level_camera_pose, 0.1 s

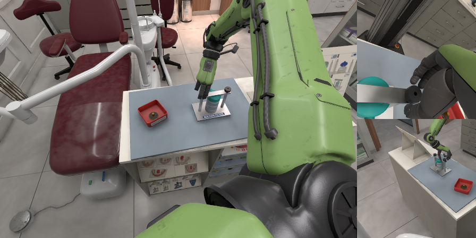R 105 476 487, -12 99 6, -27 2 -96, 35, tips 15 22 124, 24 71 125, 6 72 125, -10 40 66. Base. Camera 630, 0 81 59, 100 0 0
R526619372488599506473502404035t500500500i500500500m500500500r500500500 B500500500

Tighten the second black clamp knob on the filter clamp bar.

R526619372488599505475502403035i500501500
